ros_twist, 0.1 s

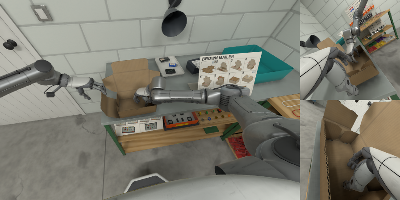R 622 -73 798, 1 -1 -100, 65 76 0, 45, tips 13 18 134, 25 80 134, 7 78 135, -11 45 65. L 619 178 943, 2 -28 -96, -5 96 -28, 83, tips 10 -1 134, 25 -103 136, 6 -97 135, -11 -44 71. Base. Head -13 51. Camera 125 -15 1442, 61 -14 -78, -23 -97 0

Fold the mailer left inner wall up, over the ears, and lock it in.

right_twist: {linear: {x: 0.000, y: 0.000, z: 0.000}, angular: {x: 0.00, y: 0.00, z: 0.00}}
right_gripper: {position: 0.030}
right_thumb: {thumb_x: 0.000, thumb_y: 0.000, thumb_z: 0.000}
right_index: {index_x: 0.000, index_y: 0.000, index_z: 0.000}
right_middle: {middle_x: 0.000, middle_y: 0.000, middle_z: 0.000}
right_ring: {ring_x: 0.000, ring_y: 0.000, ring_z: 0.000}
left_twist: {linear: {x: 0.001, y: 0.137, z: -0.086}, angular: {x: -0.52, y: 0.00, z: -0.06}}
left_gripper: {position: 0.070}
left_thumb: {thumb_x: 0.007, thumb_y: -0.030, thumb_z: 0.002}
left_index: {index_x: 0.000, index_y: 0.039, index_z: 0.000}
left_middle: {middle_x: 0.000, middle_y: 0.036, middle_z: 0.000}
left_ring: {ring_x: 0.000, ring_y: 0.000, ring_z: 0.000}
cmd_vel: {linear: {x: 0.000, y: 0.000}, angular: {z: 0.00}}
head: {pan: 0.00, tilt: 0.00}
